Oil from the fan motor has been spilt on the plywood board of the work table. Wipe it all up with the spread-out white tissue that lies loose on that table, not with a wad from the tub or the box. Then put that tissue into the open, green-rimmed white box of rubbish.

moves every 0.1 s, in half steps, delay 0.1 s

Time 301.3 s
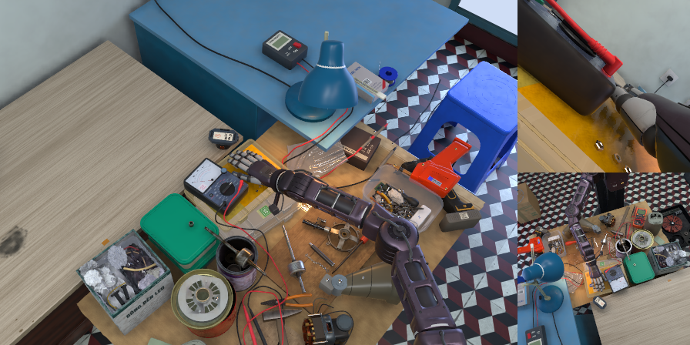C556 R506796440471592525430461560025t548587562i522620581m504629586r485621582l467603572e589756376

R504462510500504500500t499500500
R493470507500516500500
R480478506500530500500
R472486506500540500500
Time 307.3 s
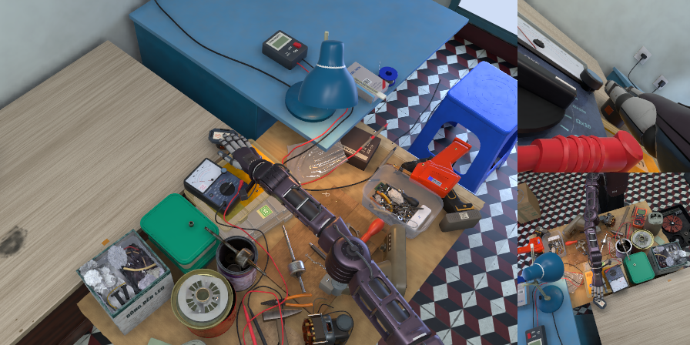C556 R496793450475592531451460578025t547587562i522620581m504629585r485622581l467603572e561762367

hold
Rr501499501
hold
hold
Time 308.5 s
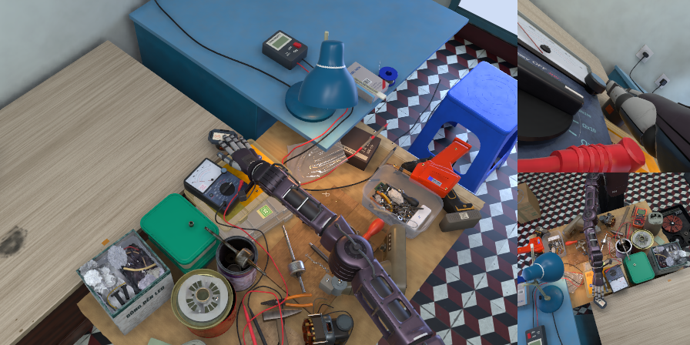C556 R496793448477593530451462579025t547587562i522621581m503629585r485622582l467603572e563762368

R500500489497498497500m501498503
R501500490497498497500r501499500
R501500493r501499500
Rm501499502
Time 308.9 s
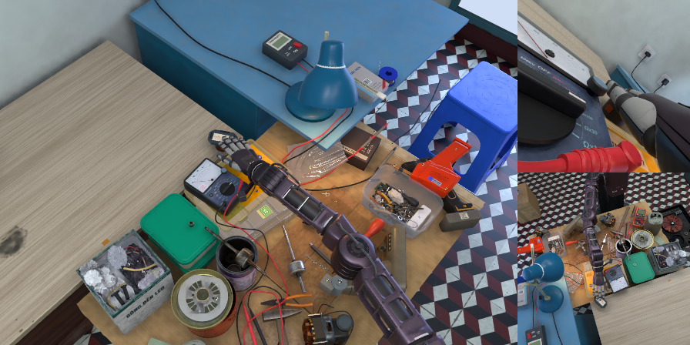C556 R496793447478593529450464579025t547587562i522621581m503629585r485622582l467603572e564761368

R499500496499500499500r501498502
Rm501498502
Rm501496504r500499502
hold
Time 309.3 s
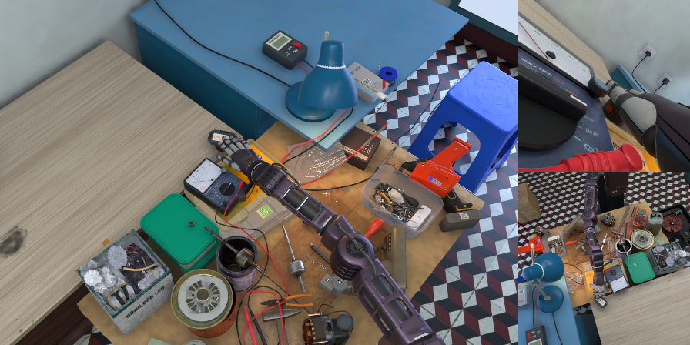C556 R496793447478593528450464579026t547587562i522621581m504629585r486621581l467603572e564761368

R500498497m501498502r500498502
R500494497r500499501
R500492497r500499501
R500492500500500500500r500500501
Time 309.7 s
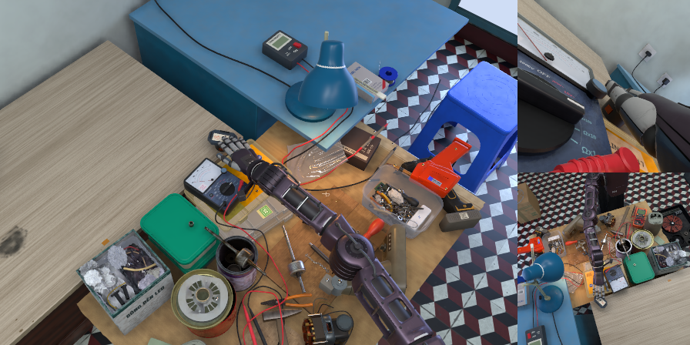C556 R496792447478593528450465579025t547587562i522621581m504628586r485621582l467603572e563761368

R499494501503500503500r500501500
R494498503504500504500m500500499r500501499
R496502504504498504500m499501499
R494504503504498504500
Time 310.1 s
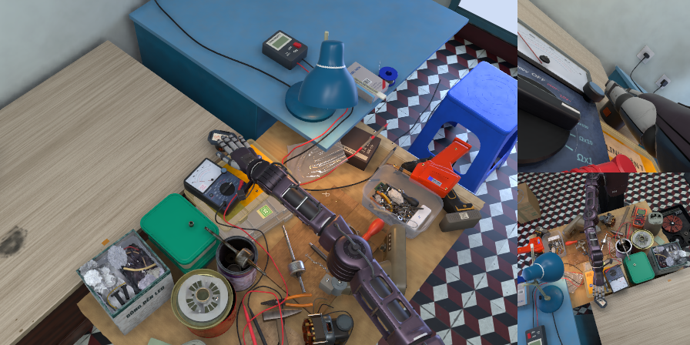C556 R495792448476593529451463578025t547587562i522621581m504627587r485621583l467603572e562761367

R499504501r500499500
R499504499r500499500
R500506497r499502496
R500508497r499503496
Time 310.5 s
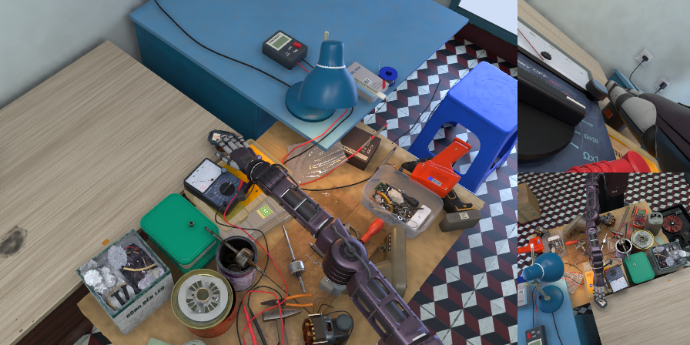C556 R494793449475592531451460577025t547587562i522621581m504629586r485619585l467603572e560762366

R500508497r500503496
hold
Rr500501497
Rr500501497
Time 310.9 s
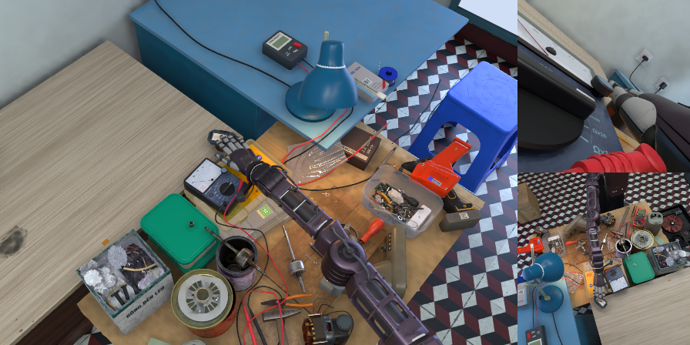C556 R494794449475591531451460577025t547587562i522621581m503629585r485622582l467603572e559762365

Rr500501497
Rr500500497
R503500494
R504498493i500501499
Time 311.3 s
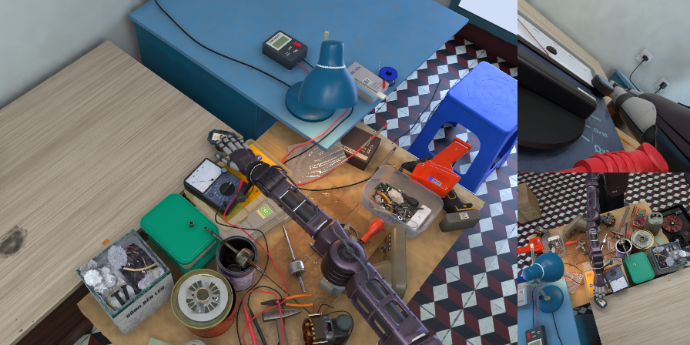C556 R494794449475592531451460577026t547587562i522621581m503630585r485623580l467603572e559762365

R504498493497500497500i501501499m501498502r500499500
R504496493i500499500r500499502
R501496493497500497500i500500499
R504498493i500499501m500497503r500499503
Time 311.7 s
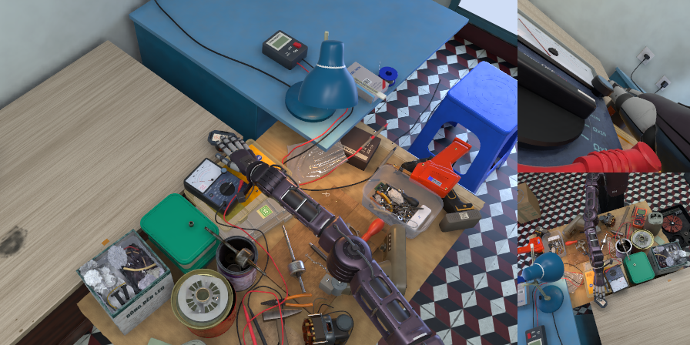C556 R495793448476592530450461578026t547587562i522621581m504630584r485622580l467603572e562762367

R503498491r500500502
R504498493497500497500m500497503
R501498493m500497504
R501498493
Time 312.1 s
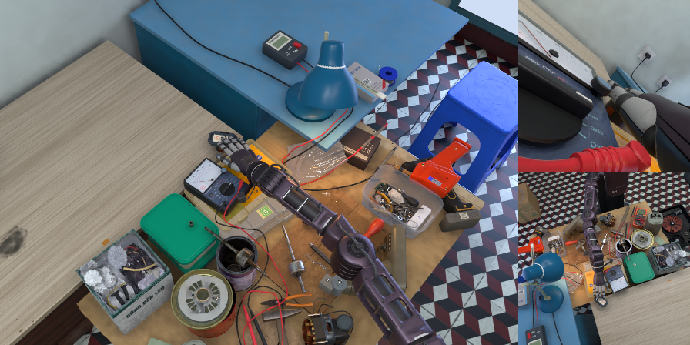C556 R495793447477593529450463578026t547587562i522621581m504629585r485623581l467603572e564762368

R504498493499500499500
R504498493497500497500r500499502
hold
Rm499497504r500498502
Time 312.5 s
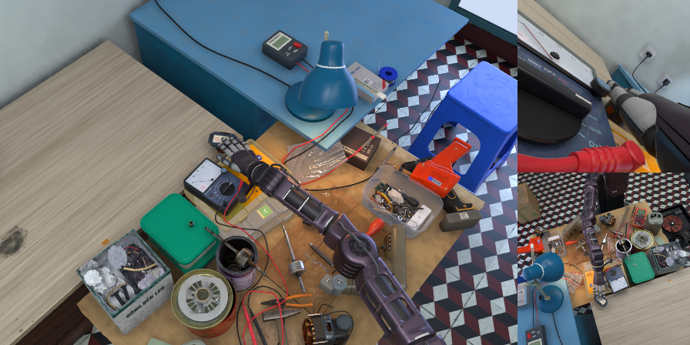C556 R496793446478593528449464579026t547587562i523621581m504629585r485623581l467603572e566761369

Rr500499501
Rr501496504
Rm500494506r501500500
R500500497m500497502r500500499
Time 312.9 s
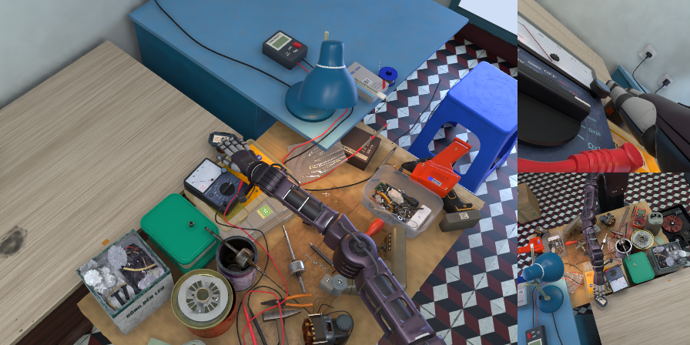C556 R496792446478593528449464579025t547587562i523621581m504629586r485621583l467603572e566761369

R500500497m500495505r500501498
R500496497m499498501r500500498
R500494497r500500498
R500494497r500501497
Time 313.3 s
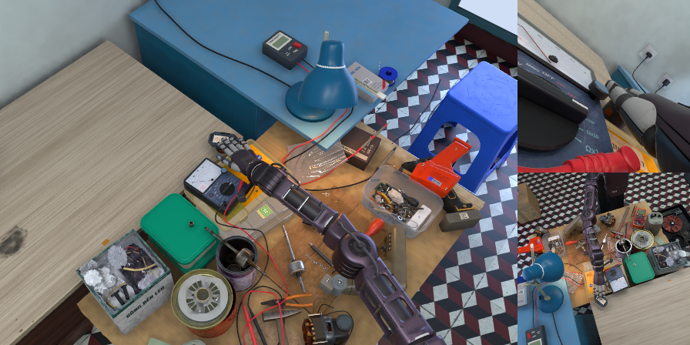C556 R496792446478593528449464579024t547587562i523621581m504627587r485620584l467603572e565761369

R500492497r500501496
R501494499m500500501
R500496503501500501500m500501499r500501498
R499500504503500503500m501502499r500500501
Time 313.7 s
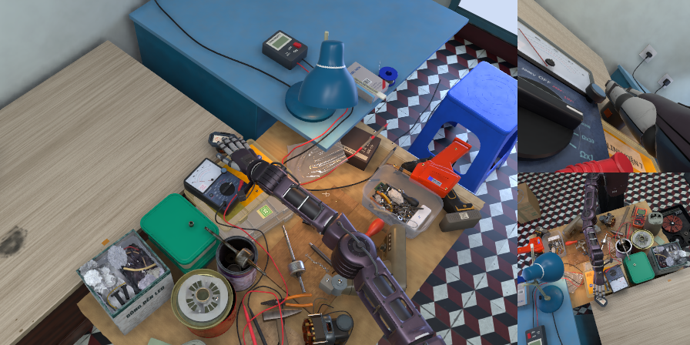C556 R496791447478594528449465579024t547587562i523621581m503627587r485621581l467603572e565760368

R497502506504500504500m501502498
R499500507504500504500r500500501
R499500507504500504500
R499500504
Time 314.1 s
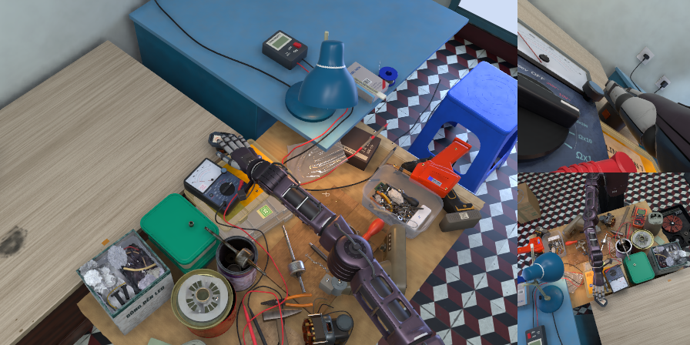C556 R495792448476592530450462578025t547587562i523621581m504629586r485622582l467603572e562761367

R499502501
Rr500500499
hold
Rr500500499
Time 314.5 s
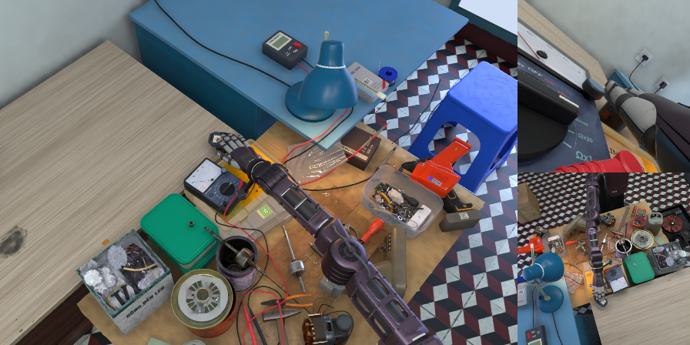C556 R495792449475592531450461577025t547587562i523621581m504629585r485621582l467603572e559761365

hold
R500500497
R500502497
R501504499
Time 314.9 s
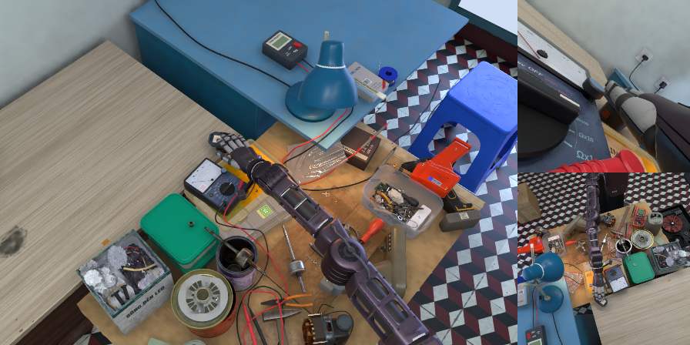C556 R495792449475592531451461577025t547587562i523621581m504629585r485622581l467603572e559761365

R503504497500498503500
R501504496
R501502496499500501500r500500501
R500500494
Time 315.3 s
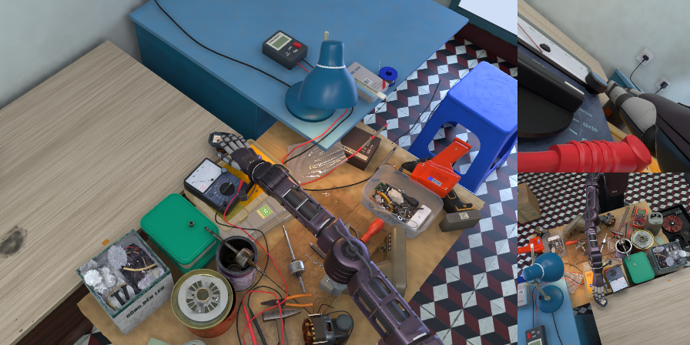C556 R495794449474592530450460577026t547587562i523621581m504630585r485622581l467603572e561762366

R500498492499502499500m499499502
hold
R500498492r500499501
R500498492499502499500m500497503
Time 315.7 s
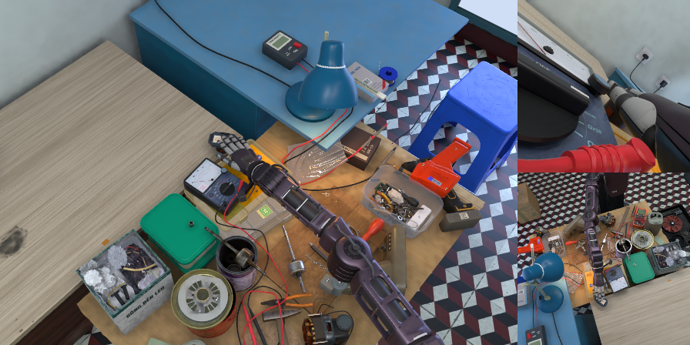C556 R495794448475592530451461578026t547587562i522621581m503630585r485623581l467603572e562762367

R501498493m500496504
R500498492m500497503r501498502
R500498492499500499500m500499501
R500498492497502497500m500498501
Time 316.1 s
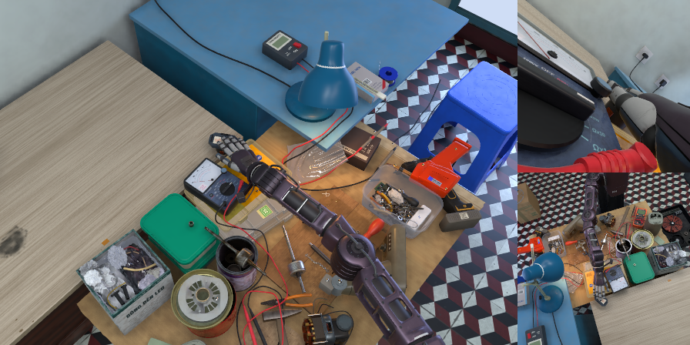C556 R495793447475592530452461578025t547587562i522621581m503629585r485622581l467603572e564762368

R500498492
Rm501498502r501498502
R501500493497500500500m501500501
hold
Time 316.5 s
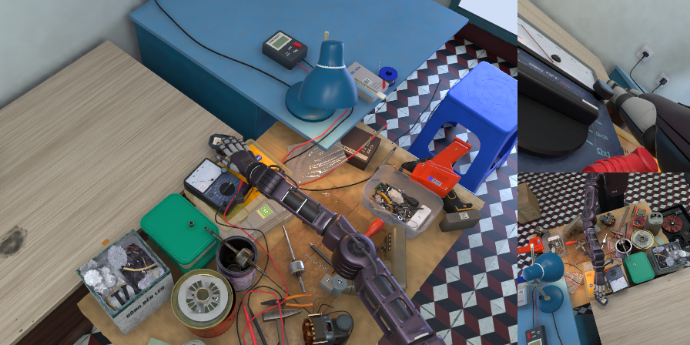C556 R495793446477593529452463579025t547587562i522621581m504629585r485622581l467603572e565762369

Rm500498503r501498503
hold
Rm500497503
Rr500498503
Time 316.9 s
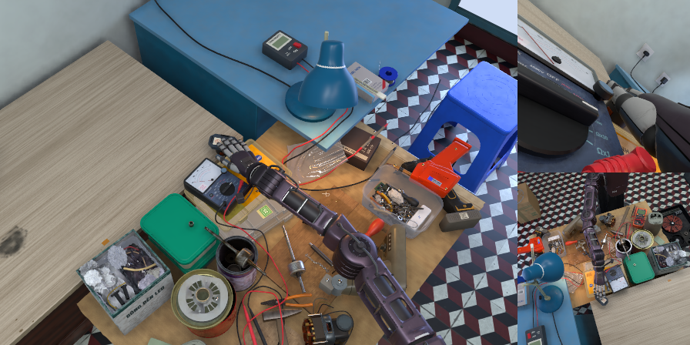C556 R495793446476593529452463580026t547587562i522621581m504630585r485622581l467603572e566762369

R500498497r500498502
R500496497r500497503
R500492497r501495505
R500492497m500498502r500499500
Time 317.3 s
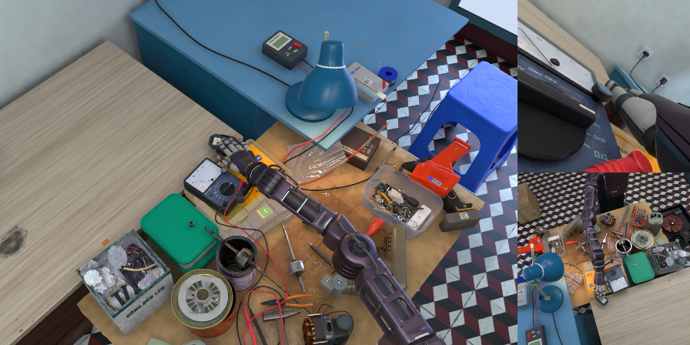C556 R495792446476593529452463580025t547587562i522621581m504628586r485620584l467603572e565762369

R500492497m500501500
R500492497m500502498r500501497
R507490499r500502497
R517490503500498497500m500501498r500502496
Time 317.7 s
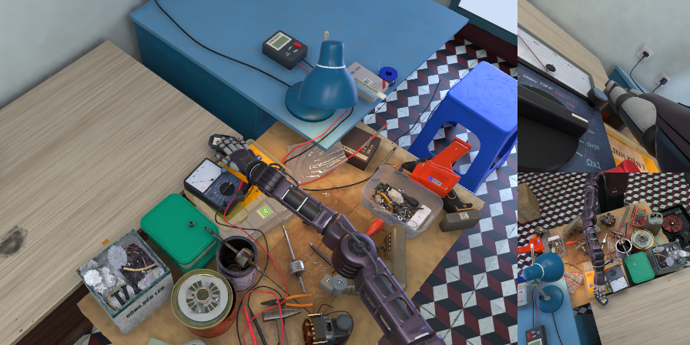C556 R495791446476593528452464580025t547587562i522621581m504628587r485618586l467603572e565761369

R524490507m500502497r500503496
R526492508499496496500m500502497
R527494510499496496500
R527494510499496496500
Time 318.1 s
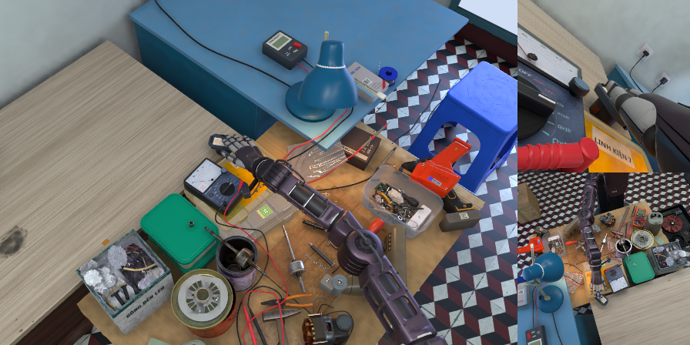C556 R499790448478594527450465579024t547587562i522621581m504627588r486619586l467603572e568760370

R526496508500496497500
R527498510500496497500
R526500508
R527500510500500497500
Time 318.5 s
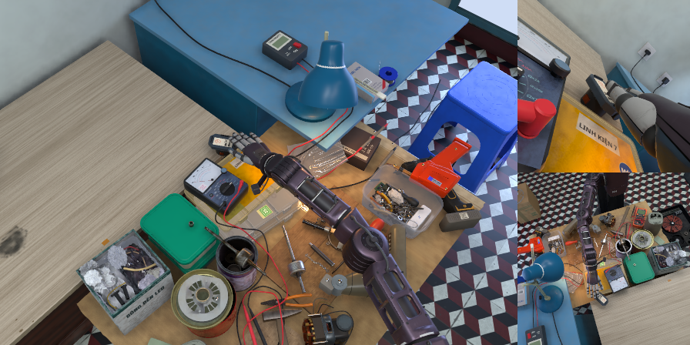C556 R504790450479594526447467578024t547587562i522621581m504627589r486619585l467603572e572760372

R527502510500500497500
R526502508499498496500
R527502510
R527502510500498497500
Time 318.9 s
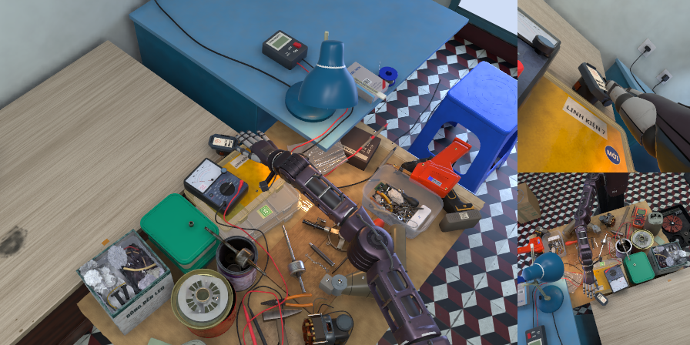C556 R510790452481595525445468578024t547587562i522621581m504627589r486619585l467603572e575760373

R521502507
hold
hold
hold
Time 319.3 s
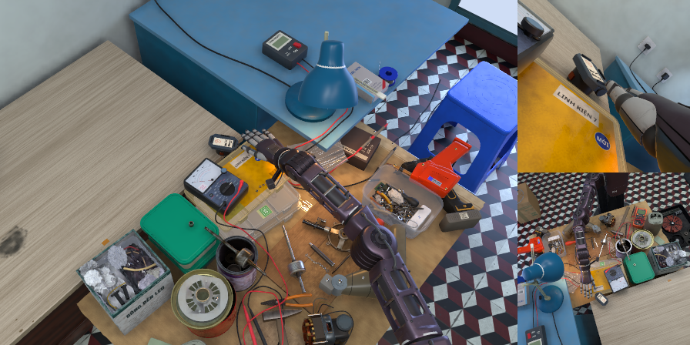C556 R513791454482595525445469577024t547587562i522621581m504627589r486619585l467603572e577761373

R491484497504502510500
R484472499507502518500
R480466500510500524500e520496508
R479466499513500524500
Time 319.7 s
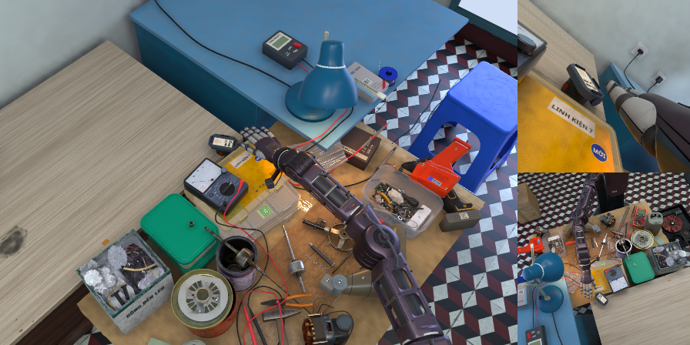C556 R511788454475592529448462577024t547587562i522621581m504627589r486619585l467603572e578761374

R479466499512502525500
R477466500512502525500
R479468502512504528500
R477470500512506531500
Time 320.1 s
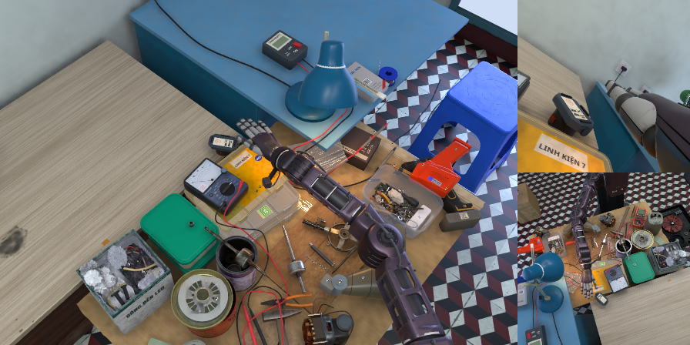C556 R506781455460584536457448573024t547587562i522621581m504627589r486619585l467603572e581760375

R475470500512508534500
R475470500512506534500
R475470500513506532500
R476472502512506531500
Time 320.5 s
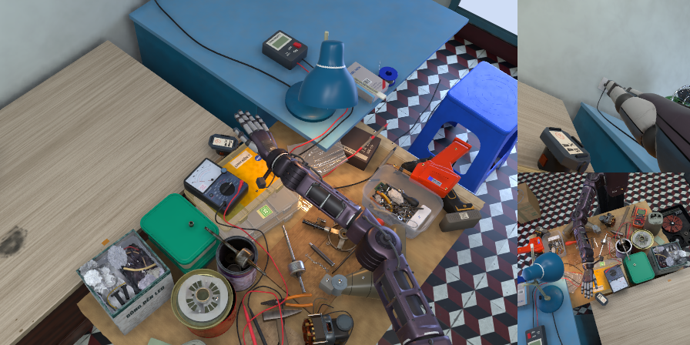C556 R501774456444570545474434570024t547587562i522621581m504627588r486619585l467603572e580764374

R484484499509504520500
hold
R501496499501502501500
hold
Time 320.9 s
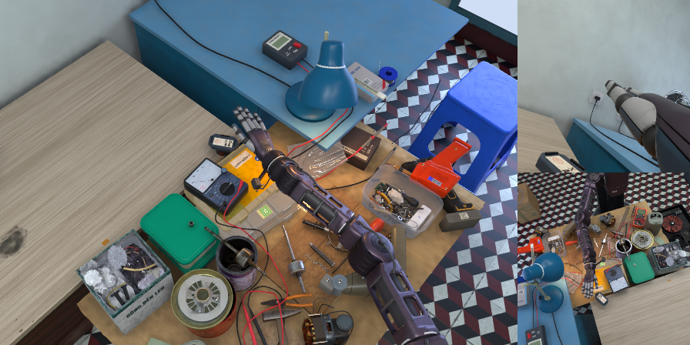C556 R498772457438561549483428567024t547587562i522621581m504627588r486620585l467603572e577769373

hold
Rt502499501i499499502m500501498r500500499
Rt516484510i497492509m499483512r500495504l500499501
Rt518460525i493481516m499442516r502461516l501485511
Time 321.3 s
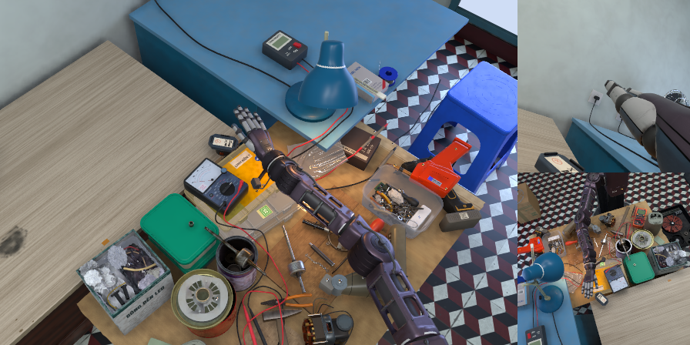C556 R498771457438561550484428568024t549586563i522620582m504626589r486618586l467603572e577769373

Rt500436537i492477517m501416489r504426499l509449512
Rt464424533i494477513m502432464r505426467l514434488
Rt451440518i497485507m503468462r504457457l512450468
Rt464466504m501493481r502488472l509480470
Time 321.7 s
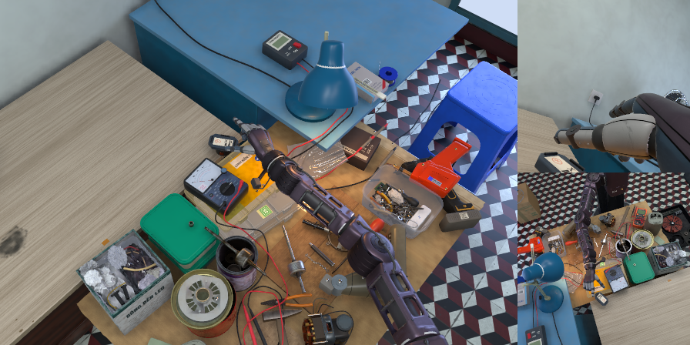C556 R498771457438561550484428568039t543515604i513594602m505539576r491538576l475540575e577769373

Rt484483497m500498494l505497487
Rt492493498m500500496r500500495l502500495
Rl501501496
hold
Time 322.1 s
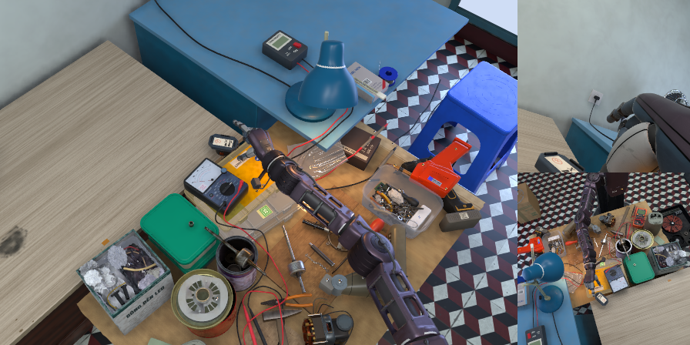C556 R498771457438561550484428568060t515490603i513589603m505536564r492533558l482533552e577769373

Rr500500499
hold
hold
hold
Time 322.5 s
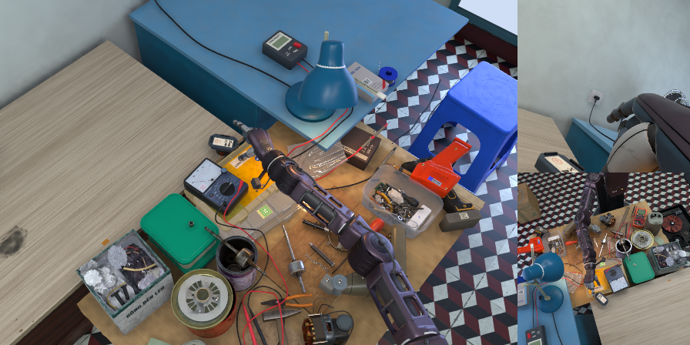C556 R498771457438561550484428568061t513490603i513589603m505536563r491534556l482533550e577769373

hold
hold
hold
hold
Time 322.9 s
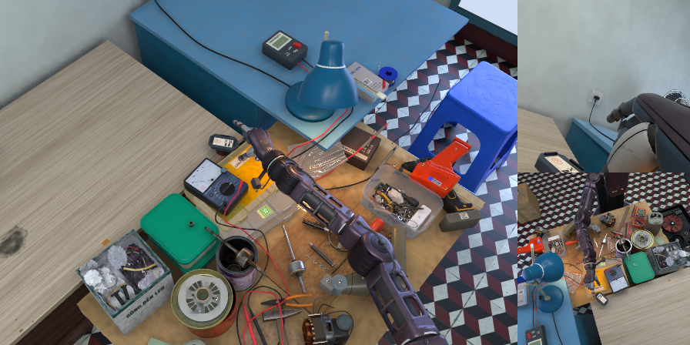C556 R498771457438561550484428568061t513490603i513589603m505536563r491534556l482533550e577769373

hold
hold
hold
hold
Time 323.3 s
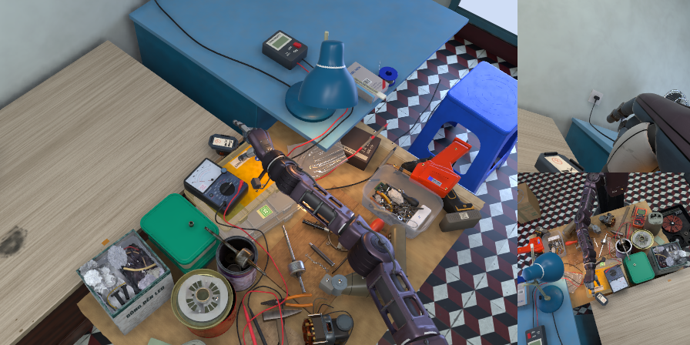C556 R498771457438561550484428568061t513490603i513589603m505536563r491534556l482533550e577769373

hold
hold
hold
hold
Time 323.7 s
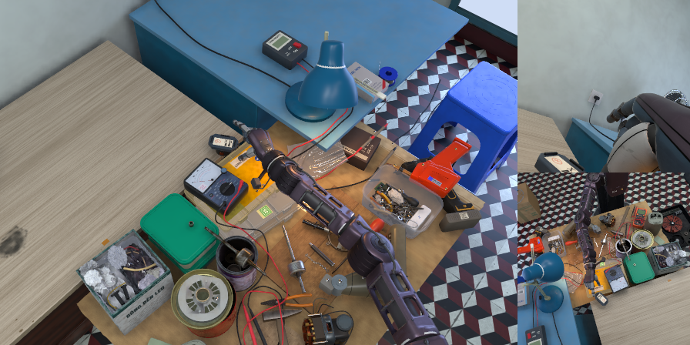C556 R498771457438561550484428568061t513490603i513589603m505536563r491534556l482533550e577769373

hold
hold
hold
hold
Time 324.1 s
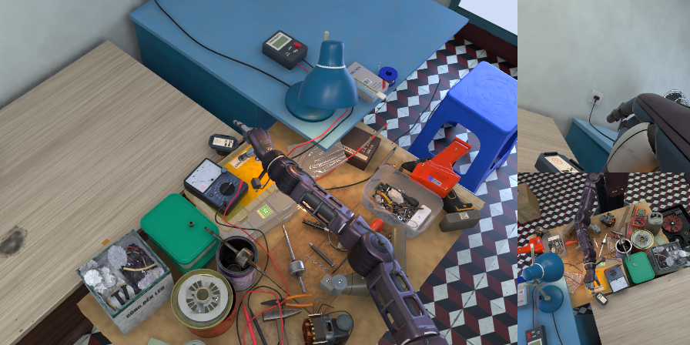C556 R498771457438561550484428568061t513490603i513589603m505536563r491534556l482533550e577769373

hold
hold
hold
R499502499500498503500t500504501i500493502
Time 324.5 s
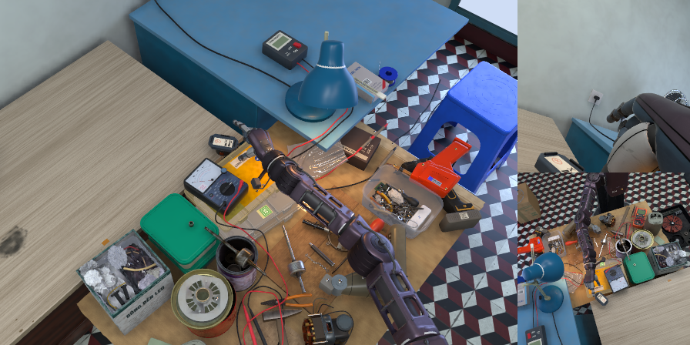C556 R498771457438561550484428568061t513490603i513589603m505536563r491534556l482533550e577769373

R499504499499496504500t500511501i500483502
R499506499497494506500t500513501i500483501
R500504497497494506500t500512500i500488500
R500504497t500511500i500489500
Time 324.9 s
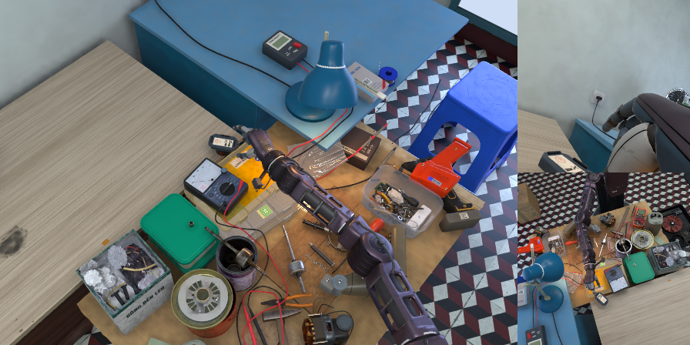C556 R497773457435559547484429568040t513501605i513572605m505536563r491534556l482533550e577769373

Rt500512500i500495500
R500498497t500506500i500495500
Rt500503500i500497500
Rt500502500
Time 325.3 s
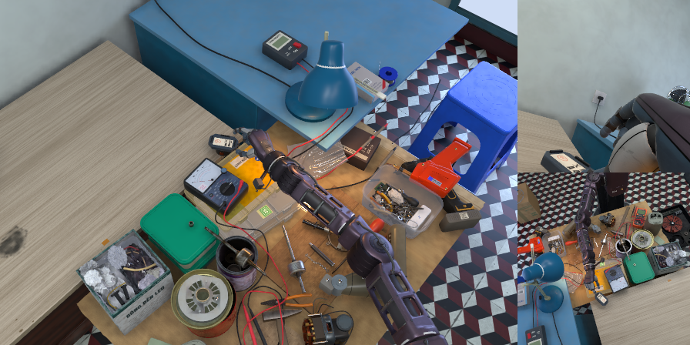C556 R497773457434559546484429568026t513512605i513565605m505536563r491534556l482533550e577769373

Rt500503500
R500500497t500503499i500496499m500500499r500500499
R500502497t500508499i501491499m500500498r500500498l500500498
R500506497t500501500i500501500m500501500r500501500l500499500
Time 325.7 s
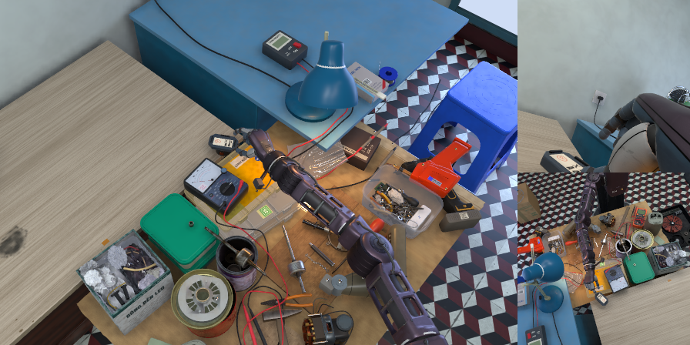C556 R497773457434559546484429568021t513515604i513561605m505536562r492534555l482533550e577769373

R500508497m500500501r500500501
R500510497m500500501r500500501l500500501
R497508497
R499508499
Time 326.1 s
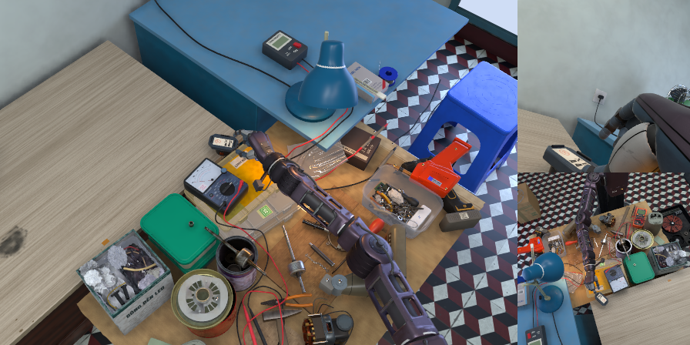C556 R497775457434559546484429568021t513516604i513563605m505536563r492534556l482533550e576770373

R500508497
R500510497
R500510497
R500506497
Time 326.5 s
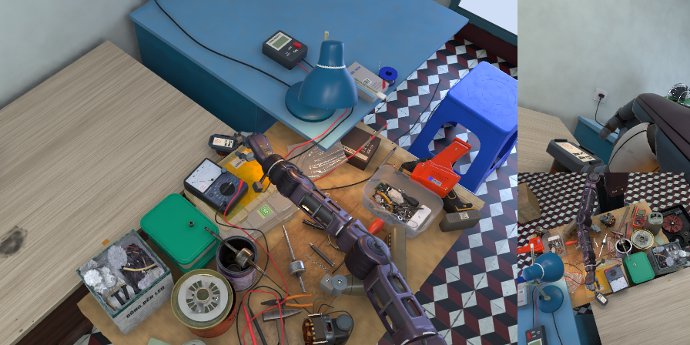C556 R497778457434559546484429568021t513516604i513563605m505536563r492534556l482533550e576772372

R500502497
R500500497
hold
hold
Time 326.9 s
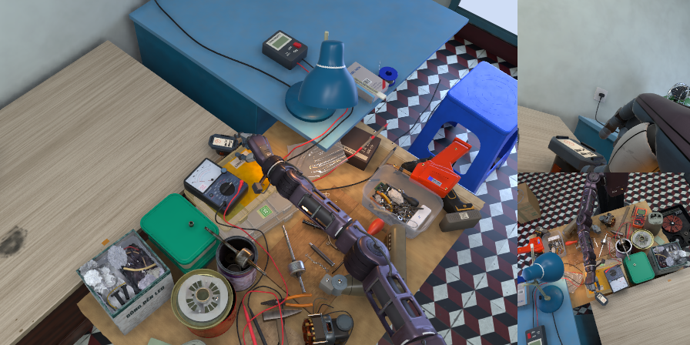C556 R497779457434559546484429568021t513516604i513563605m505536563r492534556l482533550e575772372

hold
R500496497e504496504
Re504500504
Re506504506
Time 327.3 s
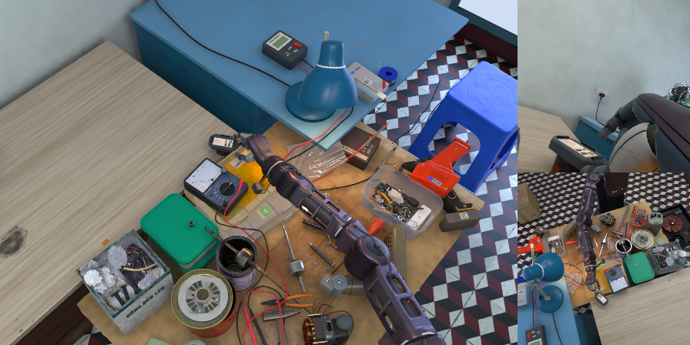C556 R497779457434559546484429568021t513516604i513563605m505536563r492534556l482533550e575772372

Re504508504
Re504510504
Re503510503
hold
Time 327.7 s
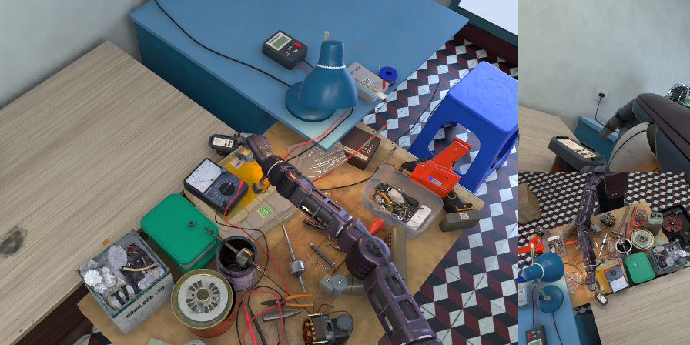C556 R497779457434559546484429568021t513516604i513563605m505536563r492534556l482533550e576774373

R501500499e500510500
hold
hold
R501500501500500500500
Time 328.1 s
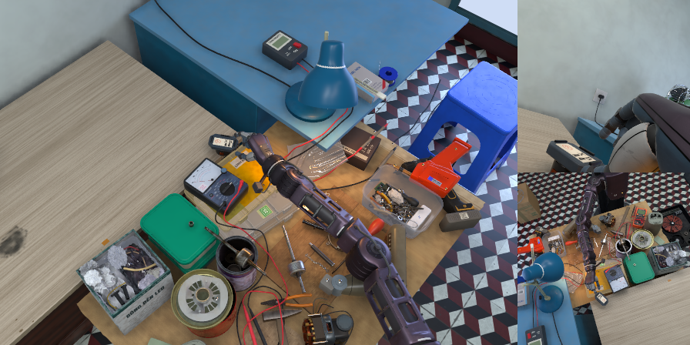C556 R497777457433559546484428568021t513516604i513563605m505536563r492534556l482533550e576774373

hold
R500500500
hold
hold
